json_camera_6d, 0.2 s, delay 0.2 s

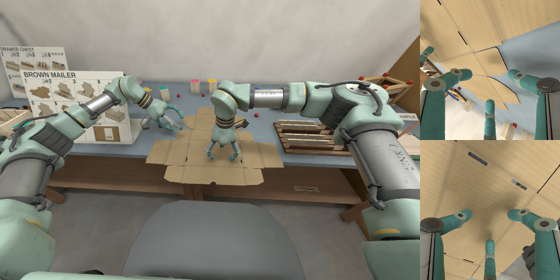R 48 51 561, 0 71 71, -6 70 -71, 67, tips 0 -42 147, 36 21 147, -36 21 147. L -153 -74 653, 62 48 62, -78 46 43, 68, tips 0 42 146, 36 -21 147, -36 -21 147. Base. Head 3 45. Camera 466, 0 -71 -71
{"right": {"position": [0.048, 0.051, 0.561], "rotation": [0.998, 0.042, -0.047, -0.063, 0.704, -0.707], "gripper": 0.067, "thumb": [0.000, -0.042, 0.147], "index": [0.036, 0.021, 0.147], "middle": [-0.036, 0.021, 0.147]}, "left": {"position": [-0.153, -0.074, 0.653], "rotation": [0.076, 0.749, -0.658, -0.780, 0.456, 0.429], "gripper": 0.068, "thumb": [0.000, 0.042, 0.146], "index": [0.036, -0.021, 0.147], "middle": [-0.036, -0.021, 0.147]}, "base": [0.000, 0.000, 0.000], "head": [0.051, 0.781]}

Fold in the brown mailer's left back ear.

{"right": {"position": [0.048, 0.051, 0.561], "rotation": [0.998, 0.043, -0.046, -0.063, 0.704, -0.708], "gripper": 0.068, "thumb": [0.000, -0.043, 0.146], "index": [0.036, 0.021, 0.146], "middle": [-0.036, 0.021, 0.146]}, "left": {"position": [-0.160, -0.086, 0.662], "rotation": [0.374, 0.640, -0.672, -0.668, 0.688, 0.283], "gripper": 0.068, "thumb": [0.000, 0.043, 0.147], "index": [0.037, -0.021, 0.147], "middle": [-0.037, -0.021, 0.147]}, "base": [0.000, 0.000, 0.000], "head": [0.049, 0.781]}
